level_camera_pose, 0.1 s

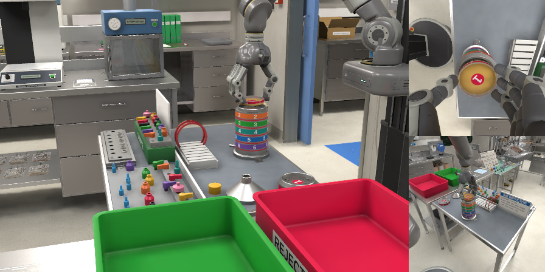R 155 330 1490, -2 100 -1, -97 -2 -25, 78, tips 0 -49 176, 30 42 178, 0 52 178, -30 43 178. Base. Camera 539, 0 30 95, 100 1 0
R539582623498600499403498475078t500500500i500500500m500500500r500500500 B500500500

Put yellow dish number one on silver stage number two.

R539583623498600499403498475063t500510499i500499500m500487499r500498500
